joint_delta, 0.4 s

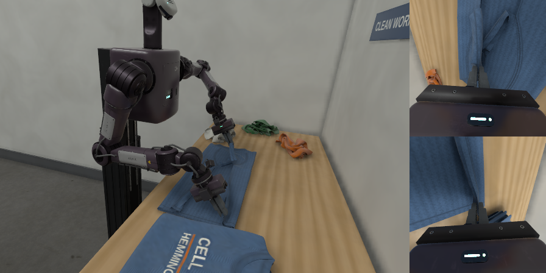R joints -24 -5 12 128 -22 -67 -80, 433 -254 848, 57 0 -82, 82 0 57, 4. L joints 36 86 -67 142 -44 -46 33, 363 257 887, 50 -1 -86, -86 0 -50, 4. Torso joints 740. Base. Camera 529 -938 1372, -23 90 -36, 96 27 7

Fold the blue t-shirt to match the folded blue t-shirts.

R442529480501546594493497 L405521416486770461295498 B500500500
